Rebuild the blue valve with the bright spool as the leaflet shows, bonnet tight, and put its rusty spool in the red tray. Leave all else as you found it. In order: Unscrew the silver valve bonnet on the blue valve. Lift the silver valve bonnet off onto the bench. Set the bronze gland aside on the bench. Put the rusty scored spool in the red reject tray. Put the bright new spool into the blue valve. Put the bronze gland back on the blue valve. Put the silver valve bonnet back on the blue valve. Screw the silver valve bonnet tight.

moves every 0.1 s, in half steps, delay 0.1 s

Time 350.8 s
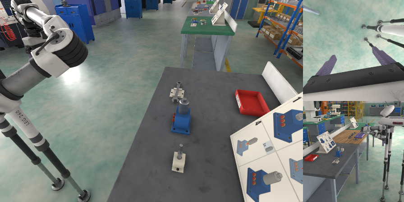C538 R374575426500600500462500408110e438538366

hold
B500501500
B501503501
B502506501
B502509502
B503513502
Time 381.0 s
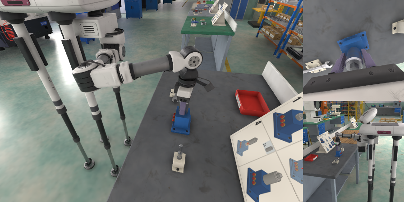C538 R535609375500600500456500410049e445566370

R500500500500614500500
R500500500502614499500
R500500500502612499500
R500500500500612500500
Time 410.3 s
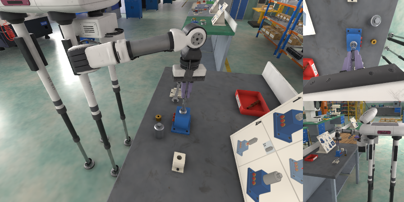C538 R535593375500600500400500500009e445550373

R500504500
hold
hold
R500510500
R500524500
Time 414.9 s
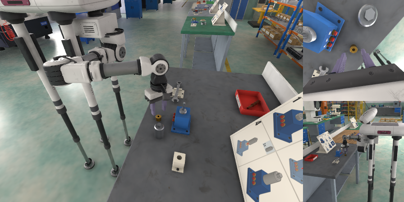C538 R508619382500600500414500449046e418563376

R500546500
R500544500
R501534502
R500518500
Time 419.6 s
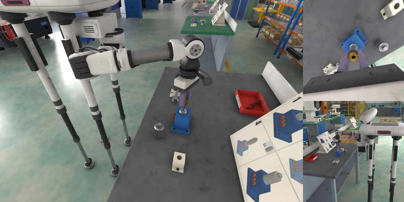C538 R535600375500600500434500425026e445555372

R500510503
R500522503
R500532503
R500536503
R500532503
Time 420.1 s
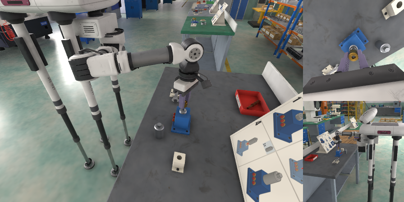C538 R535605375500600499434500425026e444558371

R500522503
hold
R500504503500500500516
hold
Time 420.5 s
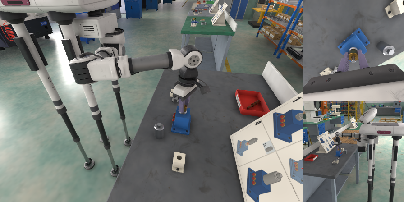C538 R535609375500600499434500425026e444559371

hold
R500502500
hold
hold
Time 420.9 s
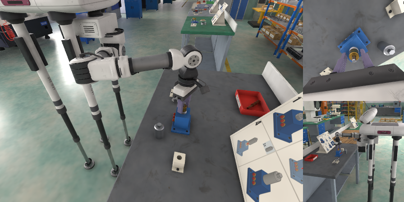C538 R535609375500600499434500425042e444559371

hold
R500482500500496500500
R500462500500494500500
R500438500500490500500
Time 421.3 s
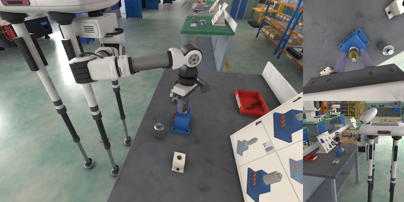C538 R535607375500600499435500424042e444559371

R496424498500486500516
R484432489500484500500
R466456476500486500500
R442484461501484502500
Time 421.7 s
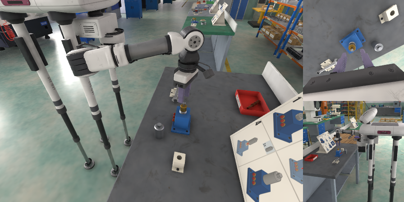C538 R532593374500600499443500418042e444553373

R424504447501482502500
R415518442500482500500
R416530443500484500500
R433550456500488500500
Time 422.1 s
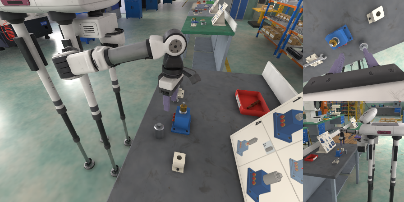C538 R516594363500600500454500411058e431555374

R455566471500492500500
R479564486
R494548495500498500500
R499526498
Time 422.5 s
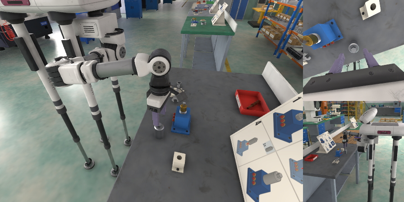C538 R508606357501600500458500409058e421563375

hold
R500500500
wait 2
R498514501498498501500
R498528501498496501500
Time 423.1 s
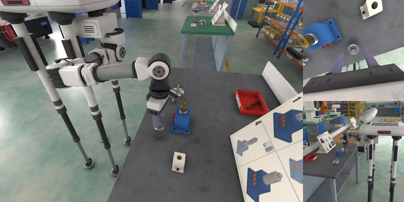C538 R508609357500600500459500409058e420565375

R498546501500494500500
R500558500500494500500
R500564500500494500500
R500560500500494500500
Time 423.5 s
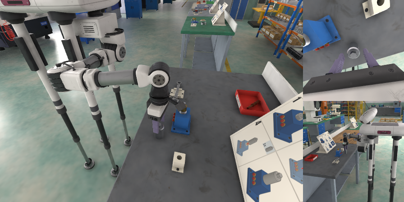C538 R508617357500600499462500407058e419569375

R500550500
R500536500500498500500
R500520500
hold
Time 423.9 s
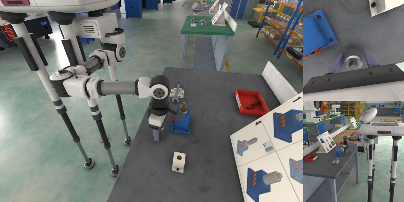C538 R508629357500600500465500406058e419575375

hold
R500498500500500500460
R500500500500500500460
R500500500500500500460
hold
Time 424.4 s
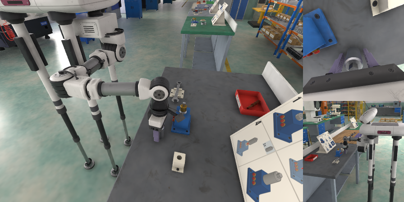C538 R508629357500600499465499406052e419575375

R500500500500500500460
R500500500500500500490
R500500500500500500490
R500500500500500500490
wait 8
R500482500500498500500
R500462500500496500500
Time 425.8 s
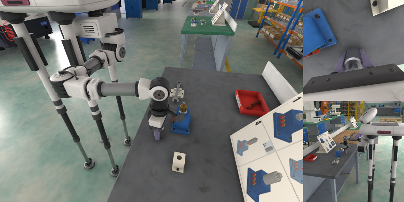C538 R508629357500600500465500406039e419574375

R500434500500494500500
R500414500500492500500
R500400500500492500500
R500398500500492500500
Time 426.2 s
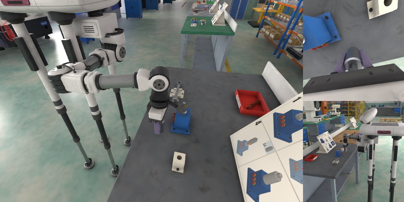C538 R508617357500600500469500405039e420569375

R509402505500490500500
R523412513500488500500
R545432529500488500500
R566454543500490500500
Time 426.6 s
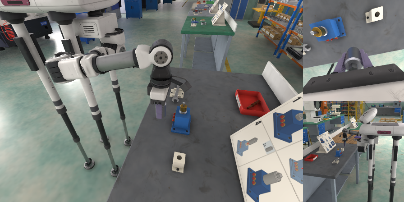C538 R511595359500600500477500403039e426557375

R583474552500490500500
R588488556500490500500
R576500550500492500500
R558508539500494500500
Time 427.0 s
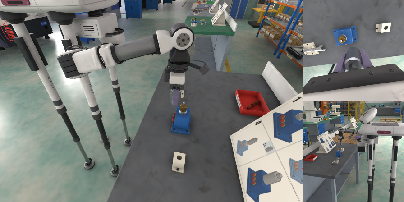C538 R526590369500600500484500401039e438554373

R535520523
R516528511500498500500
R505520504
hold
